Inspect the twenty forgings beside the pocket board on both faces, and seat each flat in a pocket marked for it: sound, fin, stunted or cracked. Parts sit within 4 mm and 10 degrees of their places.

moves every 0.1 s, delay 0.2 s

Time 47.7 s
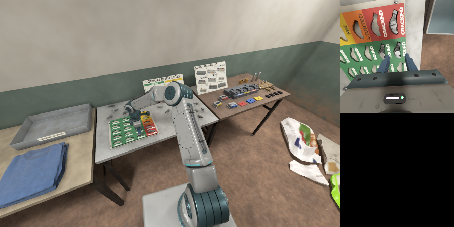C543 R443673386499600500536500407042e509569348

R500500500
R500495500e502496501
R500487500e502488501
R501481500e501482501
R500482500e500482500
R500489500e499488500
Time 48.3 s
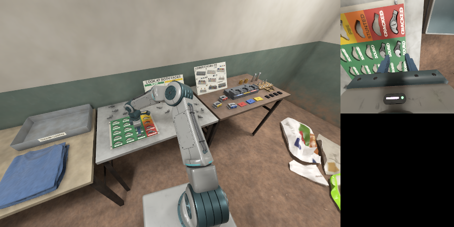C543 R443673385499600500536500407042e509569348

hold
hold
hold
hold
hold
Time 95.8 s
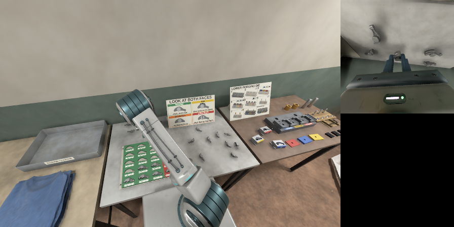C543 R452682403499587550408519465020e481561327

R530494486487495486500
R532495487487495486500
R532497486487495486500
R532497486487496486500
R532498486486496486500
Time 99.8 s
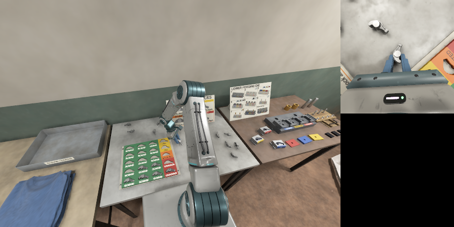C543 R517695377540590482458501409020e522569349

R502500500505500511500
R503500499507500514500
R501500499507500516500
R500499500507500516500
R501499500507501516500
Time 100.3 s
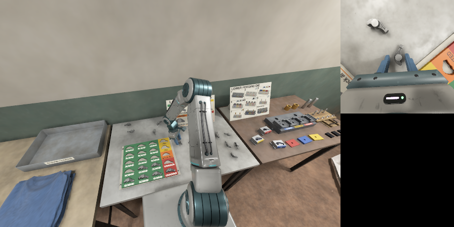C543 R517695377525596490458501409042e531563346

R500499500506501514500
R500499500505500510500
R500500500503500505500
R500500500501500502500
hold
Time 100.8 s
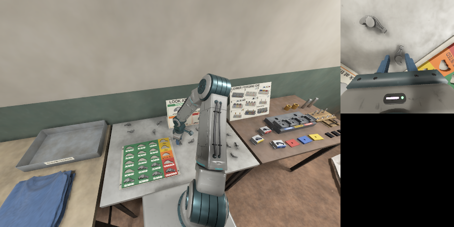C543 R517695377501600500458501409042e542559342

hold
R500500500500500500460
R500500500500500500460
R500500500500500500460
hold
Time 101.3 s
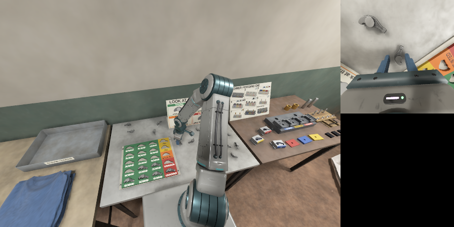C543 R518695377500600501458501409024e543559342

R500499500
R500493500
R499485499500499500500e507492492
R491480494500494500500
R482479488499488500500
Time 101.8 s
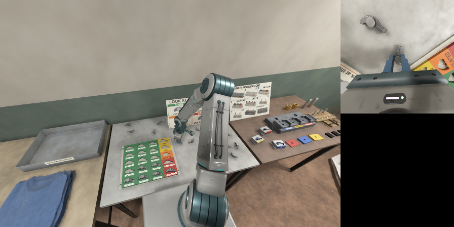C543 R517692377500600501458501409019e544558340

R470483480499484500500
R461489473500483500500
R456493470500483500500
R455495469500484500500
R457497469500484500500
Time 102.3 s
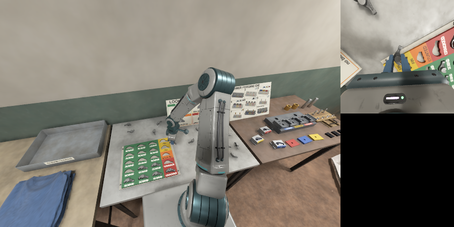C543 R500684365500600501485501401019e536551335

R457498469500484500500
R457501470500483500500e472501500
R459504471500483501500e473505502
R471509479499485501500e476507503
R483512488499489500500e482509505
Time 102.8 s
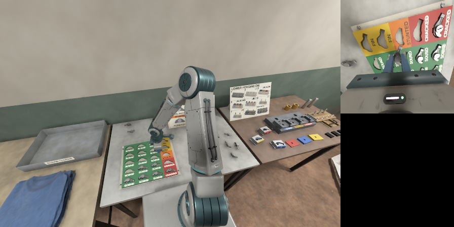C543 R477684349500600501516501401019e519550334

R493512495500494500500e489509506
R499510499
hold
R500501500
hold
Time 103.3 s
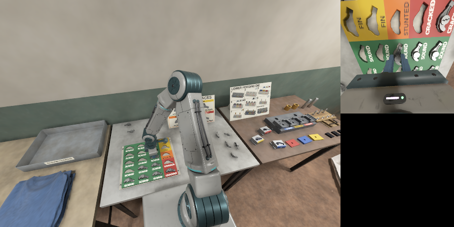C543 R473690345500600501527501404019e513553336

hold
R500504500500501500500
R500508501500502500500
R500509501500502500500
R500506500
hold
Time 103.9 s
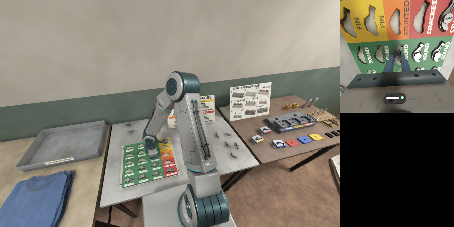C543 R472692346500600501525501403019e511555337

hold
R500500500
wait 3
R500500500500500500523
hold
hold
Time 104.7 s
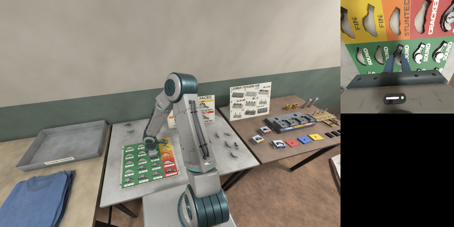C543 R472693346500600501525501403037e510555338

hold
R501496500
R500488500
R509482504500497500500
R524481511500491501500
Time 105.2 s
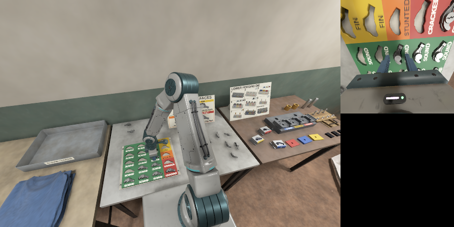C543 R472691346500600501525501403042e512554337

R538483518499488501500
R545488522499489501500
R547493523499489501500
R548496522499490500500
R549498522500490500500
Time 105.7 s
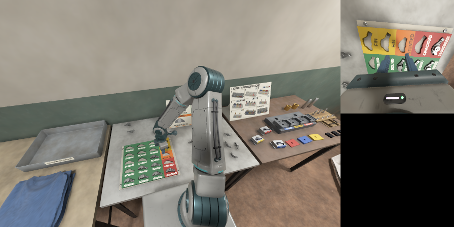C543 R492683355499600500543500410042e535550335

R549500522500490500500
R549500523500490500500e544509495
R549501522500490500500e542510494
R550503522501490499500e538511493
R549504522501489499500e535512493
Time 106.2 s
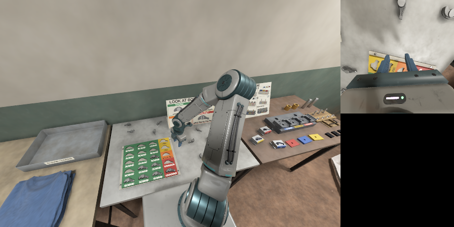C543 R519683367499600499559500419042e559554332

R546505520501489499500
R540507517501490499500
R529509512501491499500
R516509507500493500500
R507506503500495500500
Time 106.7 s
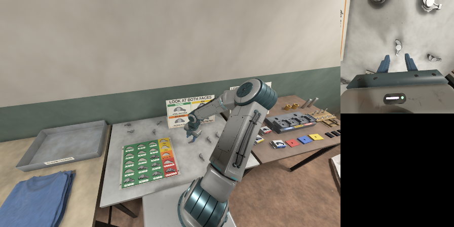C543 R542686377501600500573500432042e574561330

hold
hold
hold
R500506500500502500500
R501512499500504500500
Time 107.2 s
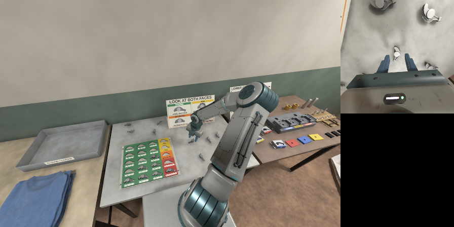C543 R544688378501600500576500435042e576562330

R501514499
R500513500500502500500
R500511500
R500508500
R500504500
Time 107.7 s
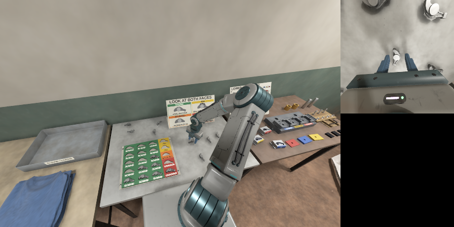C543 R544694377500600500573499432042e575566334

hold
hold
R500500500500500500460
R500500500500500500460
R500500500500500500475
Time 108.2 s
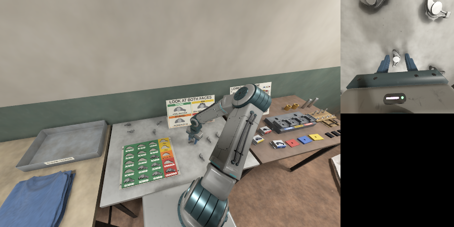C543 R544695378500600500573500432025e575567335

hold
R500498500
R500491500
R499483499
R497479495495503499500
R495477490489507498500
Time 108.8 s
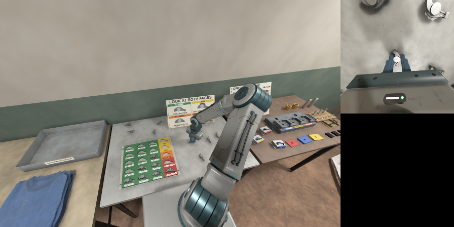C543 R544693377501600500573500432019e575564333

R488476483485510497500
R482476475485511495500e489492501
R476477468485510494500
R473477464484510494500
R471476461484510493500
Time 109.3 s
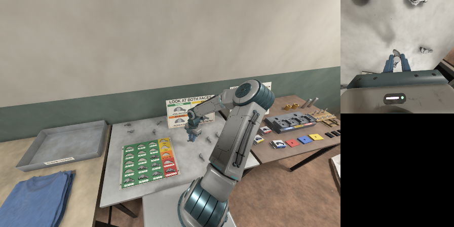C543 R538680368505598478561480423019e570559332

R469475459485510492500
R469475458485510492500
R469475458484509492500
R469475459484508491500
R469474460484508491500
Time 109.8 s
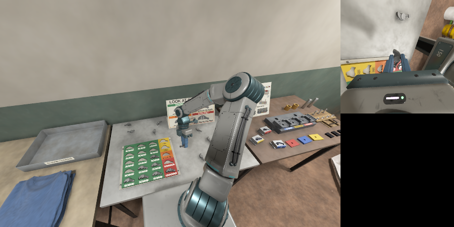C543 R521667347511586451542451423019e558553332

R470473460484508491500
R472473461484508491500
R473473463484507490500e485502506
R473472466484507490500
R475471467484507491500
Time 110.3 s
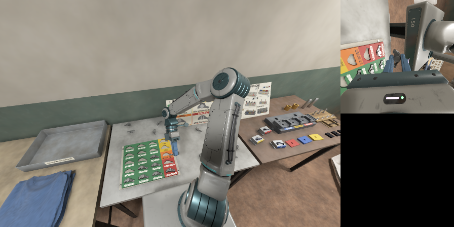C543 R505653325515566427521426437019e547551334

R476471468484506491500
R477470470483505490500
R478470472483505490500
R480469474483505491500
R481468475484505491500
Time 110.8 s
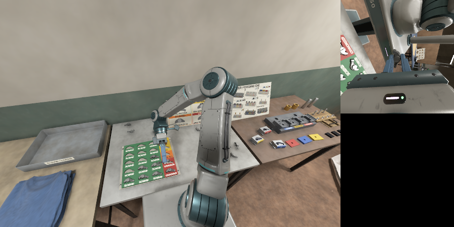C543 R492637308516539409500408461019e539552336

R482468477484504490500
R483467478483504490500
R483466479483503490500
R484466480483502490500
R484465481483502490500
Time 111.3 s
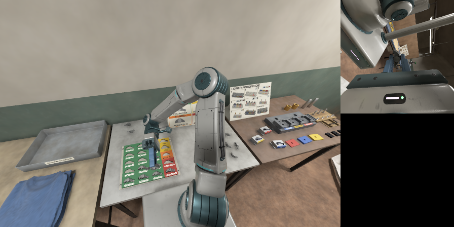C543 R482619294513507401480402491019e533552337

R485464483484502490500
R486464483484501490500
R486464484483500490500e493500500
R487466486484499490500e500506506
R489470488486499492500e507512511
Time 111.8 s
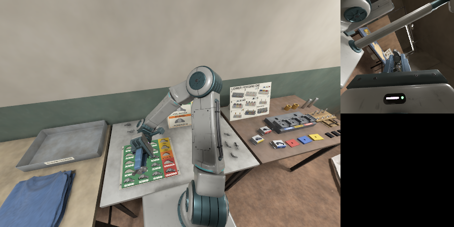C543 R473600284509475404462410520019e528551336

R492477491489499494500e509514513
R494483494493499495500e505508508
R496491497496500497500e502502502
hold
hold
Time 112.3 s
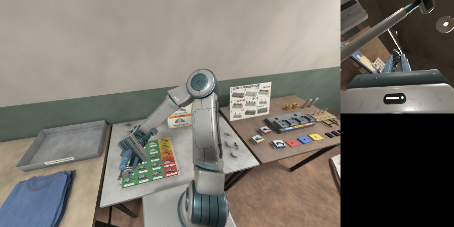C543 R469587279507455411451421536019e530555340

hold
R500503502503501497500
R499506504507501494500
R498510507510502490500
R496512509511503487500
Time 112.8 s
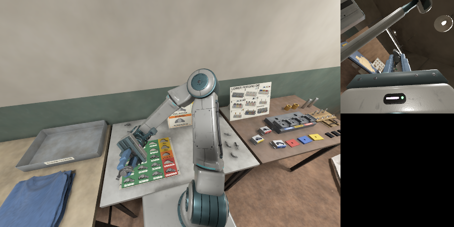C543 R468587280504457410448422535019e531553338

R496513510511504486500
R496513510511505485500
R496513511510506485500
R496513511509506485500
R496514511509506485500
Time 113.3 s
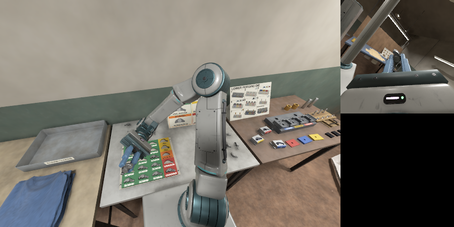C543 R466594285489477403432431524019e534544329

R496514511509507485500
R496514511509507485500
R496514512509507485500
R496514512509508485500
R496514512509508485500
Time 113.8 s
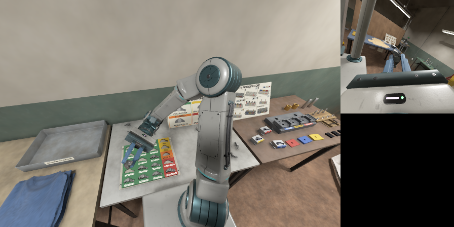C543 R464602291473499404417449524019e533537320

R497515511509508485500
R496515512508508485500
R496515513508508485500
R497516513509508485500
R497516513510508485500
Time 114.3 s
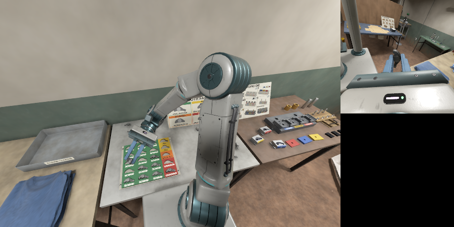C543 R462610298462523411410469530019e531532311

R496516513509508486500
R496517514509508486500
R497518514509508486500
R497518514510509486500
R497518515510509486500
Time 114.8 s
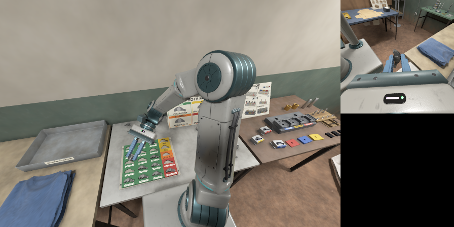C543 R460619305459549423409488541019e528529304

R497519516509509486500
R497520516509509486500
R497521516510509486500
R497521516510509486500
R496522517510509486500
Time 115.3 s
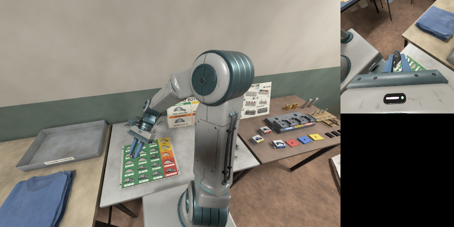C543 R458629314463571440417503555019e525529302

R496524517510509487500
R496525517510510487500
R497526518510510487500
R497528519509510487500
R496530519509511487500
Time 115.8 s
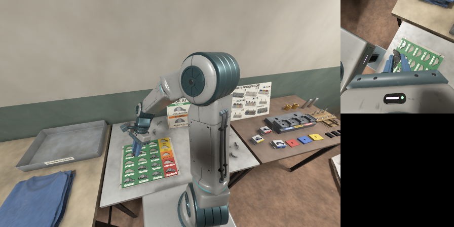C543 R456642323475588460430512570019e518530305

R496533518510512488500
R496535517510512488500
R496538518510512489500
R496541517510512490500
R497545515510514491500
